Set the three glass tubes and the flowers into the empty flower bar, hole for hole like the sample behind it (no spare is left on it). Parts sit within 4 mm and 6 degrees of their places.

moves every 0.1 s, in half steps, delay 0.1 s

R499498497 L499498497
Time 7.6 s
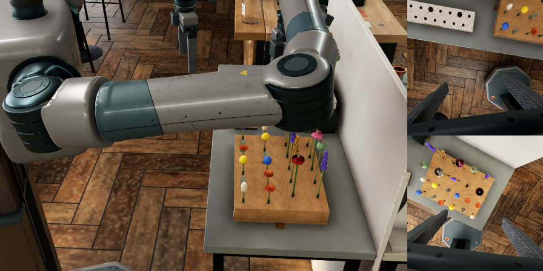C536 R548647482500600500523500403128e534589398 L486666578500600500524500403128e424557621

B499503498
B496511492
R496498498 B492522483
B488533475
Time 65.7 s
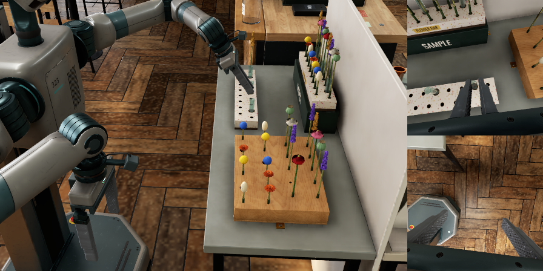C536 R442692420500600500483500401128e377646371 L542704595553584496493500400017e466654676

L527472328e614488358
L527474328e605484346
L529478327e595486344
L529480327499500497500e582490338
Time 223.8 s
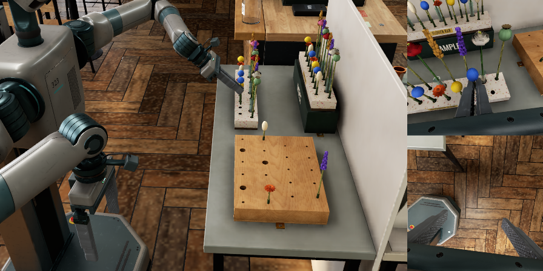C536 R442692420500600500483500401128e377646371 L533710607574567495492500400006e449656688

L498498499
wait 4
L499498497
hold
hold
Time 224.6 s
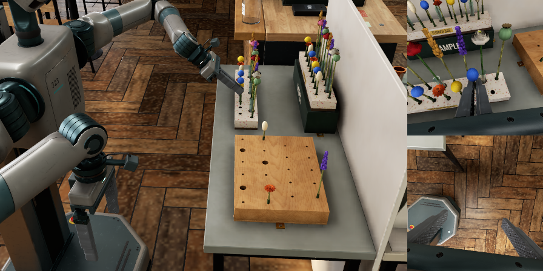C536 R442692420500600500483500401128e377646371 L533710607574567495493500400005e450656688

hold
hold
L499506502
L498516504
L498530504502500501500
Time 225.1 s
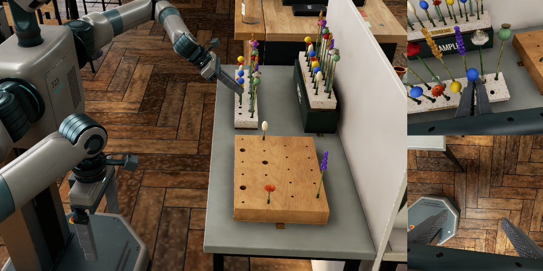C536 R442692420500600500483500401128e377646371 L534711607574567495493500400006e450656688

L499538502
L497544501
L497544501
L497536501
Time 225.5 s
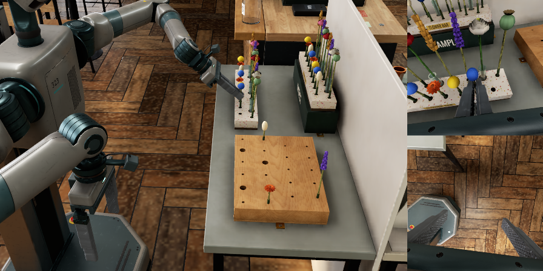C536 R442692420500600500483500401128e377646371 L534717607574567495493501400006e450658688

L497522501
hold
L498502499500500500512
hold
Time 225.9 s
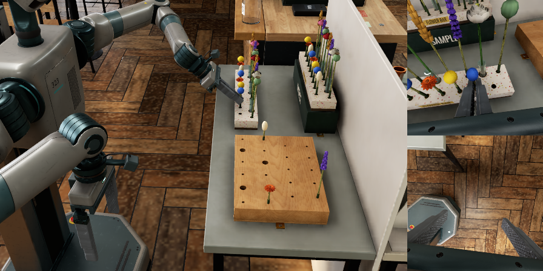C536 R442692420500600500483500401128e377646371 L533721607574567495493501400005e451660687

hold
hold
hold
hold
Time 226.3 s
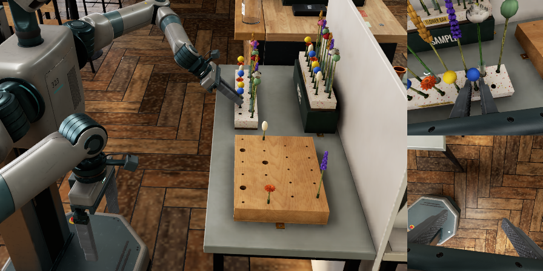C536 R442692420500600500483500401128e377646371 L533721607574567495493501400017e451660687

hold
L481490502
L463484502
L452480494e490490506
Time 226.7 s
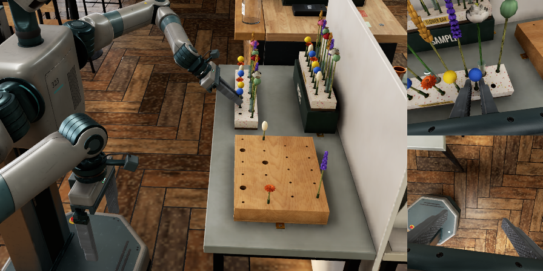C536 R442692420500600500483500401128e376646371 L532720607574567495493501400017e451660687

L450482480e505490498
L463484444
L479486407
L503482377498500499500
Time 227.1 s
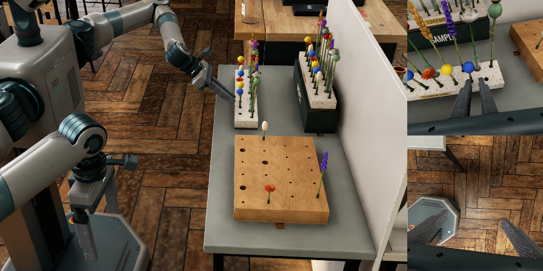C536 R442692420500600500483500401128e377646371 L525718602574567495493501400017e451659687

L521476361
L534470354e635502370
L542468351e629494361
L544470352e616490354
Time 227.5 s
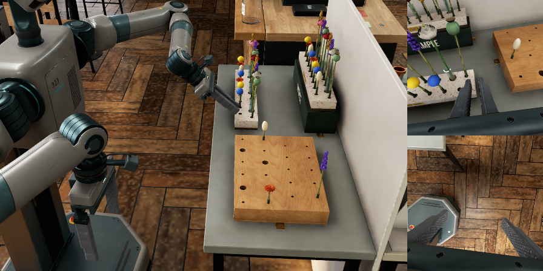C536 R442692420500600500483500401128e377646371 L528715584574567495493500400017e470661671

L543478354
L541490371
L537502393
L534514432
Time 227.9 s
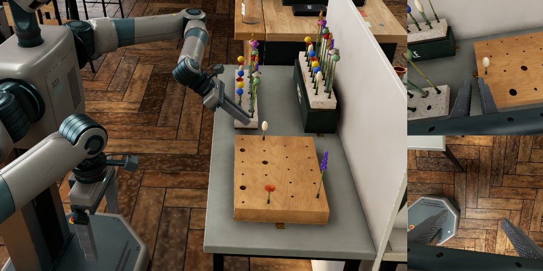C536 R442692420500600500483500401128e377647371 L536712558574567495493501400017e488660649

L530520461
L520516486
hold
hold
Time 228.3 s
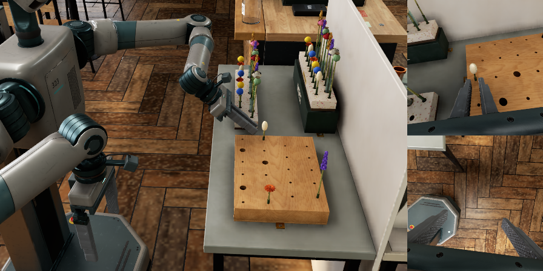C536 R442692420500600500483500401128e376647371 L541714551574567495493501400017e492663639

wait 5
L498498504
hold
hold
hold
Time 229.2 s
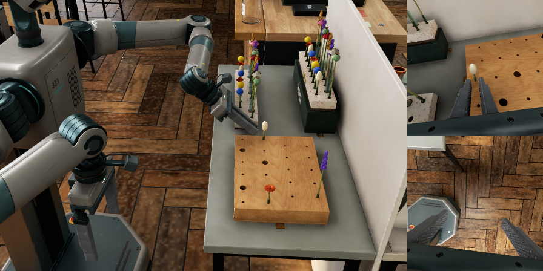C536 R442692420500600500483500401128e376647371 L541715551574567495493500400017e492663640

L517514502e500504500
L533530501e501510494
L542540501
L538538499
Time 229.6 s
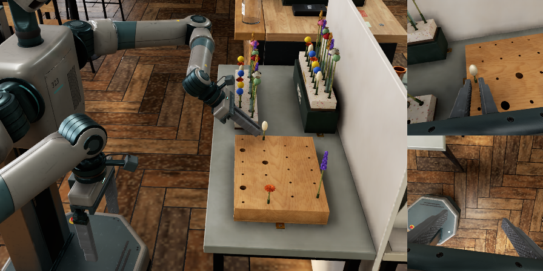C536 R442692420500600500483500401128e376646371 L544717551574567495493500400017e492664639

L529526501
L517512502
hold
hold
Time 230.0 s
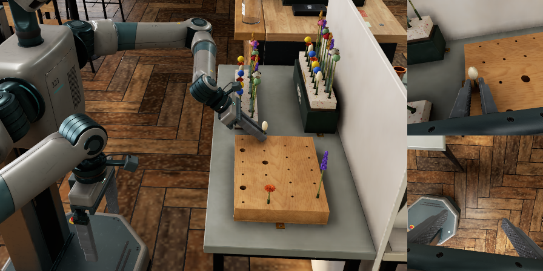C536 R442692420500600500483500401128e376646371 L549722551574567495493500400017e492666639

L499500502
L499500502500500500490
hold
hold
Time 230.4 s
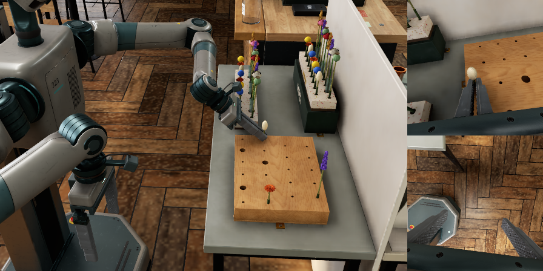C536 R442692420500600500483500401128e376646371 L549722551574567495493500400007e492666639

hold
L499476502
L499450502
L499414502e504448504
L497394505e503438508
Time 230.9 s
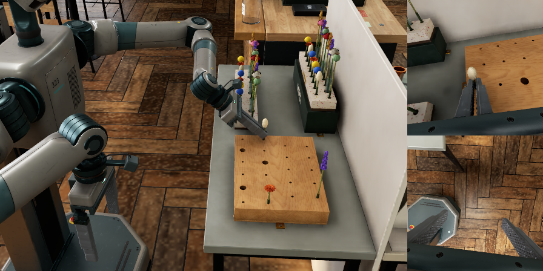C536 R442692420500600500483500401128e376646371 L549718551574567495493500400006e492665639

L490394520e497438516
L479406539e485448539
L462430573e467458571
L447448608e444468600
